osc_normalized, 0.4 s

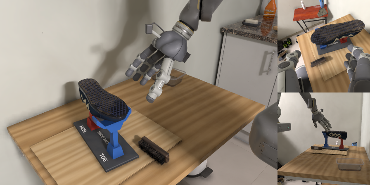R 475 205 244, 16 61 -78, 92 -38 -11, 145, tips 0 -86 176, 30 83 178, 0 83 178, -30 83 178. Base. Camera -43 613 588, 70 -52 -49, -60 -80 -1

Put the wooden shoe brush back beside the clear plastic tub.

[-0.166, -0.145, -0.443, 0.128, -0.113, 0.416, -0.91, 0.000, 0.000, 0.000, 0.000, 0.000, 0.000, 0.000, 0.000, 0.000, 0.000, 0.000, 0.000, 0.000, 0.000, 0.000]
